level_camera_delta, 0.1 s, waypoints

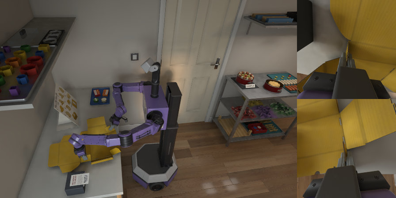R -286 1185 1129, -47 87 -16, -30 1 95, 7. L -420 1188 831, 13 99 3, -31 1 95, 7. Base. Camera 2019, 2 60 80, 100 -4 0

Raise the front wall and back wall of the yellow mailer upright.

R467495488520502435493 L506496504493501511493 B500500500
